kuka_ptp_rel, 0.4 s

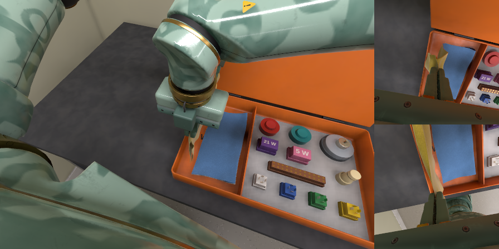R joints 122 -11 -102 100 -95 85 -108, 318 116 190, 1 1 -100, 15 -99 0, 2. L joints 109 34 -98 97 131 -105 105, 503 146 189, -1 0 -100, 15 -99 -1, 2. Torso joints 292. Base. Head 29 57. Camera 145 31 514, 47 26 -84, 48 -88 0

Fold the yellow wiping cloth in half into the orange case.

R: PTP_REL {A1 0.04, A2 0.26, A3 0.05, A4 0.41, A5 -0.07, A6 -0.10, A7 0.22}
R: GRIP(1.0)
L: PTP_REL {A1 0.10, A2 -0.19, A3 -0.05, A4 0.05, A5 0.05, A6 -0.03, A7 0.23}
L: GRIP(0.0)
SET_base({forward 0.3, left 1.1, turn_left 0.00})
